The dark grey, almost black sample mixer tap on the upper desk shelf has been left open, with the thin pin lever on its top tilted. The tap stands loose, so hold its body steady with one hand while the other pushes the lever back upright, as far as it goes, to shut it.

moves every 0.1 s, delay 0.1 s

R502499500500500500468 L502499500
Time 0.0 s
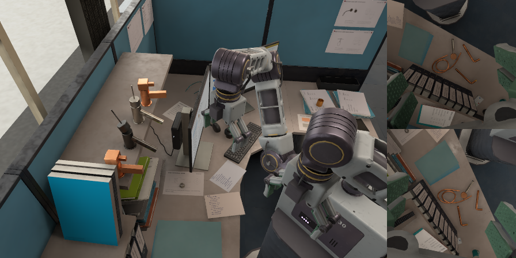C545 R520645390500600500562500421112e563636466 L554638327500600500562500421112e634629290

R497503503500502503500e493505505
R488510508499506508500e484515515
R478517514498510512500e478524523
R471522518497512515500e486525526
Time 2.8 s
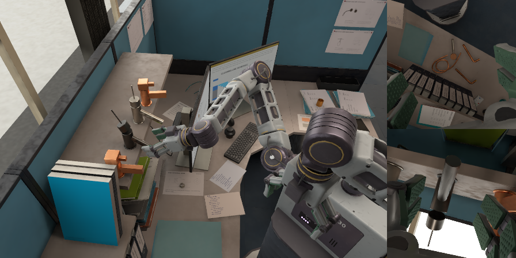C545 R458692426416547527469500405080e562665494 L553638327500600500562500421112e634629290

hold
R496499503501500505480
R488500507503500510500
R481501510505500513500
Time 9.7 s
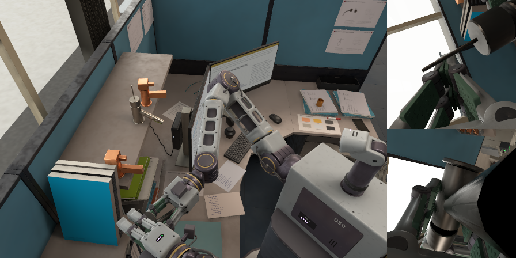C545 R470676335436510424577500436041e529666478 L461650327425520563516598487000e600667268

L509499506
L509499505
hold
L505498503
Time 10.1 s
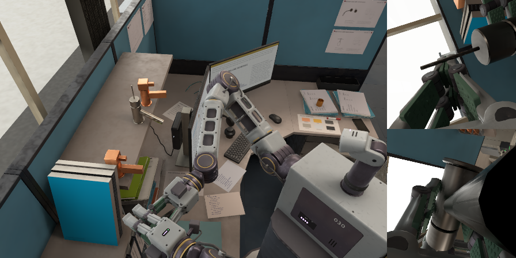C545 R470676335436510423577501436041e528667478 L464651330425520563516598487000e602666266

hold
hold
R497493512500504499500 L508495488499500499540
R493489526500508499500 L515493476499500499540e509499492
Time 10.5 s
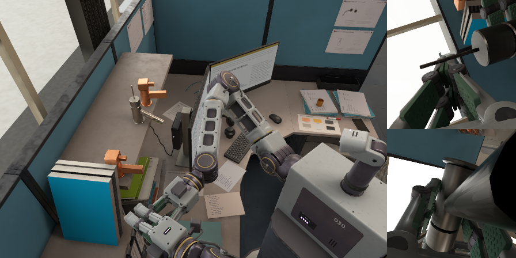C545 R470675335436510424577500436041e528666478 L464651330425520563516598487000e602665266

R491484536501511500500e513507515 L524490469497501498540e516495489
R490483540501513500500e513508515 L530490470495501495540
R488481544500514500500e508516516 L531489472494501494540
R486482547500515500500e506519515 L531491475493501493540
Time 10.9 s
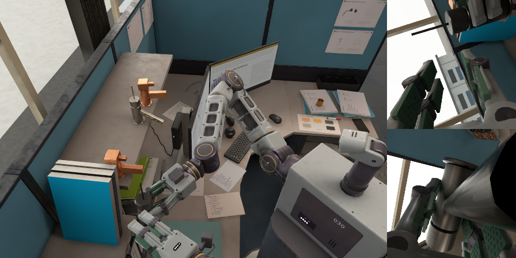C545 R465671348426512434567500426041e534669484 L472648319426526562520597483048e610662261

R484483549500516499500e510513513 L527493479493502494540
R482483552501517499500e513508511 L523494483494501495530
R483483552501517500500e517501510 L516496489496501496500
R484483553501517500500 L509496494
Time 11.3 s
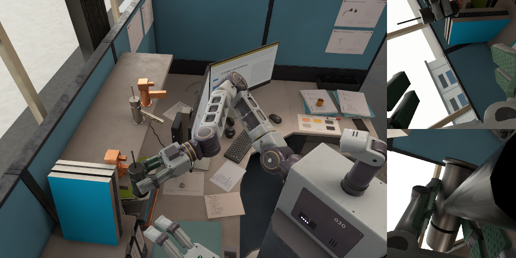C545 R458665369414513451549499413041e540676491 L483645310430538560527593474112e618658259

R485483554500517500500
R485485554500517500500
R484487555500518500500
R484490554501518499500
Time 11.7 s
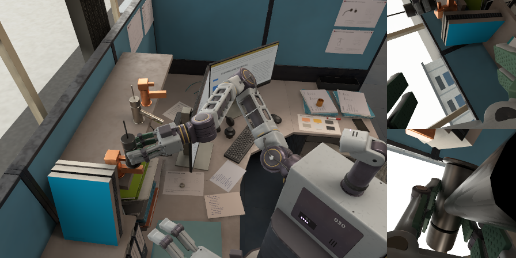C545 R450660392404513474527500404041e550674495 L485645308431540560529592472112e619657259

R484494554501517499500
R484498553500517500500
R484505552500518501500
R486516549500518500500
